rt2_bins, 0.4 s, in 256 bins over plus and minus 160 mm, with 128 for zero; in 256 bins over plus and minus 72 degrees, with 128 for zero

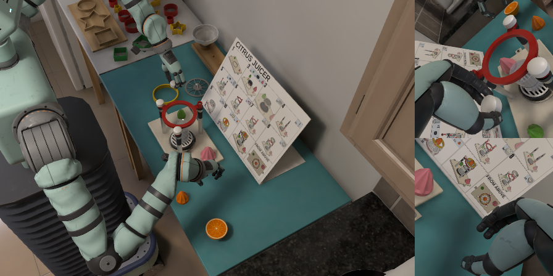R 389 -321 931, 0 1 -100, 99 10 0, 37, tips 13 14 105, 18 64 105, 4 64 105. L 445 21 1009, 0 1 -100, -29 96 1, 20, tips 13 -24 104, 18 -56 105, 3 -56 105. Base. Camera 93 -875 1999, 28 52 -81, 88 -48 -1

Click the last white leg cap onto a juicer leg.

0 128 128 128 128 128 128 138 128 128 128 128 128 128 128 128 128 150 81 130 128 128 99 241 128 127 128 128 128 128 128 128 128 128 128 128
